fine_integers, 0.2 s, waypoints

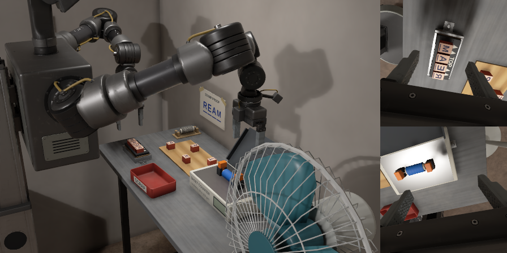R 550 -272 244, 0 0 -100, 0 -100 0, 110. L 370 279 118, 0 0 -100, 100 4 0, 79. Camera -129 -1255 816, 41 82 -40, 90 -44 0
55017,-27163,24434,31416,-7,-13,11000,37040,27934,11799,21748,22644,56,7941

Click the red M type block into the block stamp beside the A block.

55029,-27160,24411,31415,-9,-8,11000,36282,27311,14116,21790,22660,22,8239
